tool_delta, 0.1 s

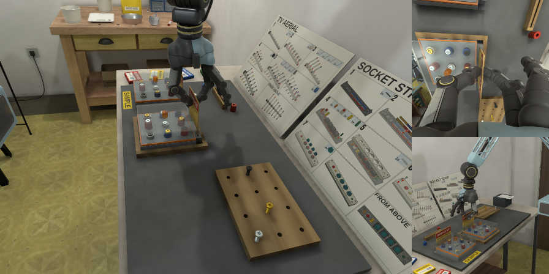R -10 364 634, 7 100 3, 96 -8 26, 0, tips 0 -10 175, 30 94 176, 0 10 177, -30 95 176. Camera 483, 5 61 79, 100 -7 0

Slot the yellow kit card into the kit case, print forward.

R495500503500505500500t500506498i500500500m500489495r500501500
